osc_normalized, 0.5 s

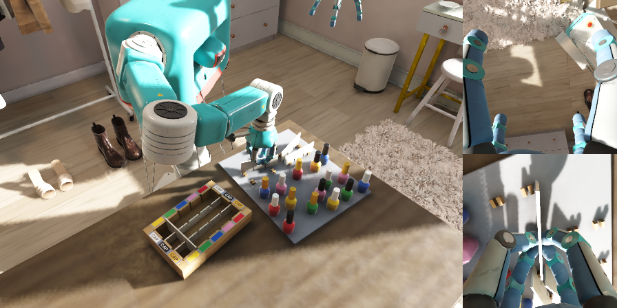R 367 -255 43, 0 0 -100, 18 98 0, 2, tips 0 -7 121, 7 0 122, 0 8 122, -7 0 123. L 476 194 302, 0 0 -100, 0 -100 0, 126, tips 0 73 123, 73 0 123, 0 -73 123, -73 0 123. Base. Camera 518 -907 692, -25 69 -68, 94 33 -1

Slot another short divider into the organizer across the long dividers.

[-0.041, -0.118, 0.226, 0.001, 0.002, -0.152, 1.00, 0.000, 0.006, -0.006, -0.006, 0.000, -0.009, 0.000, -0.006, -0.006, 0.009, 0.000, -0.008, 0.000, 0.000, 0.000, 0.000, 0.000, 0.000, -1.00, 0.000, 0.000, 0.000, 0.000, 0.000, 0.000, 0.000, 0.000, 0.000, 0.000, 0.000, 0.000, 0.000, 0.000, 0.000]
